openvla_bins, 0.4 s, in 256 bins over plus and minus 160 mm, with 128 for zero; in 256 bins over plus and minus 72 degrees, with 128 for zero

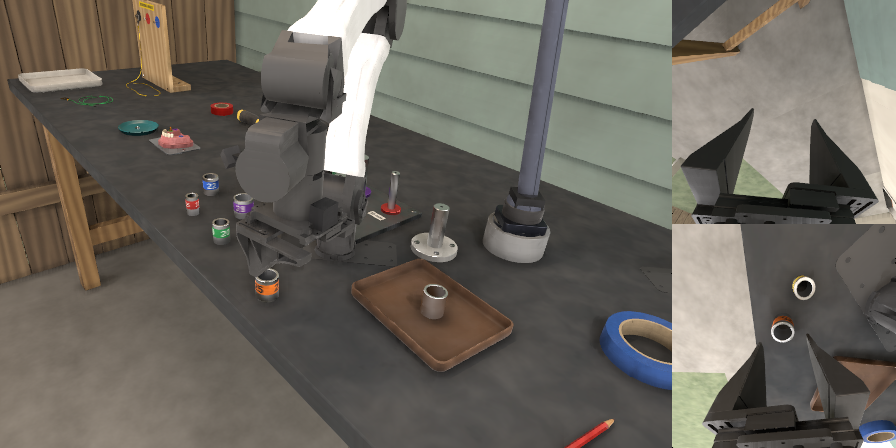R -88 46 642, -7 87 49, 59 -36 72, 56. L 573 169 424, -6 85 52, 100 6 3, 75. Camera 424, 6 -87 -49

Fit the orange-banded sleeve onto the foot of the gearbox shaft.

124 143 137 129 129 128 191 128 128 128 128 128 128 255
